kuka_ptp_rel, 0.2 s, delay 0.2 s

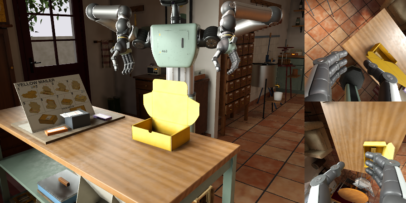R joints 130 43 -113 120 -70 7 9, 542 -173 354, 37 8 -92, -86 39 -32, 52, tips 0 -36 145, 23 33 146, 0 33 146, -23 33 146. L joints 142 69 -120 131 -80 5 -100, 483 333 353, 41 -1 -91, 31 -94 15, 40, tips 0 30 145, 23 -28 147, 0 -28 146, -23 -28 146. Torso joints 823. Base. Camera 1715 357 510, -92 -29 -25, -30 95 -3

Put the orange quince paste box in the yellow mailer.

R: PTP_REL {A1 -0.03, A2 -0.20, A3 0.03, A4 -0.09, A5 -0.01, A6 0.02, A7 0.10}
R: GRIP(51.7)
L: PTP_REL {A1 -0.02, A2 0.16, A3 -0.06, A4 -0.11, A5 0.01, A6 -0.04, A7 -0.24}
SET_base({forward -0.2, left -0.5, turn_left -0.03})
